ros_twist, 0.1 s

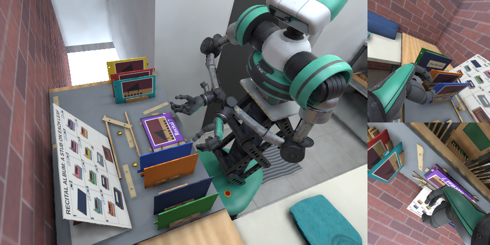R 424 -120 145, 87 1 49, 49 0 -87, 26, tips 15 26 124, 23 67 125, 6 67 125, -10 40 66, -22 39 60. L 422 134 147, 91 1 -42, 1 -100 0, 20, tips 15 -29 124, 24 -64 125, 6 -64 125, -10 -40 66, -21 -39 60. Base. Camera 749 591 868, -32 -59 -74, -92 37 11

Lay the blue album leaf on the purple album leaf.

right_twist: {linear: {x: 0.000, y: 0.000, z: 0.000}, angular: {x: 0.00, y: 0.00, z: 0.00}}
right_gripper: {position: 0.026}
right_thumb: {thumb_x: 0.000, thumb_y: 0.000, thumb_z: 0.000}
right_index: {index_x: 0.000, index_y: 0.000, index_z: 0.000}
right_middle: {middle_x: 0.000, middle_y: 0.000, middle_z: 0.000}
right_ring: {ring_x: 0.000, ring_y: 0.000, ring_z: 0.000}
right_little: {little_x: 0.000, little_y: 0.000, little_z: 0.000}
left_twist: {linear: {x: 0.077, y: -0.006, z: -0.026}, angular: {x: 0.00, y: 0.00, z: 0.00}}
left_gripper: {position: 0.020}
left_thumb: {thumb_x: 0.000, thumb_y: 0.000, thumb_z: 0.000}
left_index: {index_x: 0.000, index_y: 0.000, index_z: 0.000}
left_middle: {middle_x: 0.000, middle_y: 0.000, middle_z: 0.000}
left_ring: {ring_x: 0.000, ring_y: 0.000, ring_z: 0.000}
left_little: {little_x: 0.000, little_y: 0.000, little_z: 0.000}
cmd_vel: {linear: {x: 0.000, y: 0.000}, angular: {z: 0.00}}
